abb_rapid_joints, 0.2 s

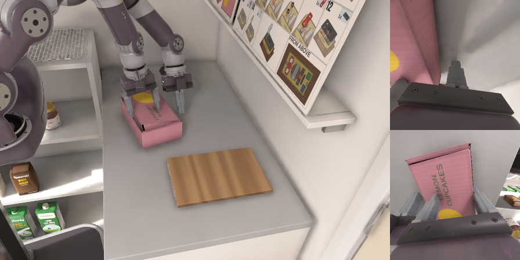R joints -31 49 -3 110 -17 22 -47, 427 7 86, 10 -6 -99, -99 -6 -10, 78. L joints -10 68 0 73 35 41 -108, 561 21 39, 0 -38 -93, 100 0 0, 0. Torso joints 807. Base. Camera 223 -825 683, 33 71 -63, 92 -40 4
T_ROB_R: MoveAbsJ [-31.3,48.6,-2.7,109.8,-16.5,21.5,-46.6], vmax, fine, tool0;
T_ROB_R: g_MoveTo 78.0;
T_ROB_L: MoveAbsJ [-9.5,68.4,0.0,72.6,35.0,40.5,-107.8], vmax, fine, tool0;
T_ROB_L: g_MoveTo 0.0;
Set_torso [807.4];
Set_base [0.0,0.0,0.0];

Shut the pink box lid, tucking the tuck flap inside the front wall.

T_ROB_R: MoveAbsJ [-31.0,50.0,-3.5,107.8,-11.1,25.4,-51.8], vmax, fine, tool0;
T_ROB_R: g_MoveTo 93.0;
Set_base [0.1,0.0,0.0];
